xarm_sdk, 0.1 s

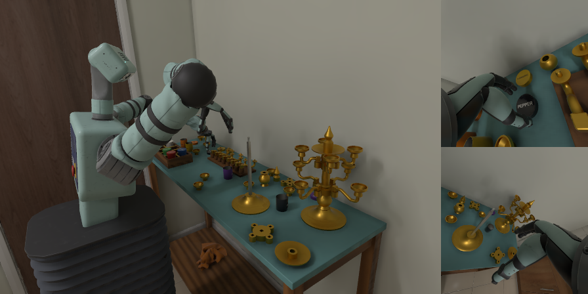R 360 -195 334, 0 0 -100, 82 -57 1, 81, tips 13 -10 103, 18 89 104, 3 90 105. L 653 410 39, 0 0 -100, -86 -51 0, 60, tips 12 -3 105, 18 -75 106, 3 -75 105. Base. Camera -51 -950 580, 46 82 -33, 86 -51 -6
right.set_servo_cartesian([359.7, -195.4, 334.5, 179.7, 0.1, 54.9])
right.set_gripper_position(850)
right.move_thumb(12.6, -10.3, 103.3)
right.move_index(17.8, 89.0, 104.3)
right.move_middle(3.4, 89.6, 105.3)
left.set_servo_cartesian([653.2, 410.0, 39.3, -179.9, 0.2, -59.1])
left.set_gripper_position(633)
left.move_thumb(12.2, -2.6, 104.7)
left.move_index(18.0, -75.2, 105.7)
left.move_middle(3.5, -75.3, 105.2)
base.move(0.0, 0.0, 0.0)

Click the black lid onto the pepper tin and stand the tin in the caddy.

right.set_servo_cartesian([359.4, -195.0, 334.6, 179.7, 0.1, 54.9])
left.set_servo_cartesian([653.1, 411.3, 22.7, -179.9, 0.1, -59.1])
left.set_gripper_position(634)
left.move_thumb(12.2, -2.4, 104.7)
left.move_middle(3.5, -75.5, 105.2)
